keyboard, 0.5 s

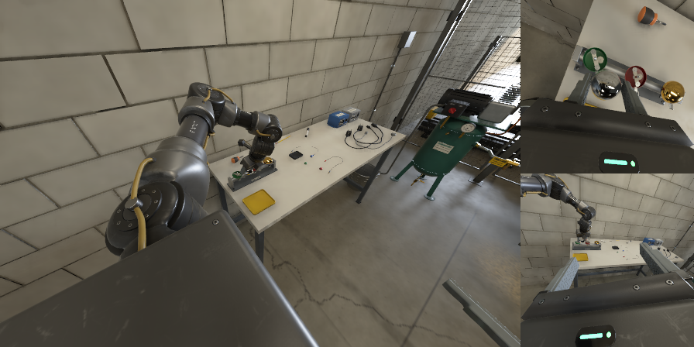R 321 254 92, -30 7 95, 87 -40 30, 110. L -63 541 655, -35 86 36, 70 -1 71, 54. Camera 660, 0 66 75, 100 0 0

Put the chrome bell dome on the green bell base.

L> a4 f2 w1 q3 x6
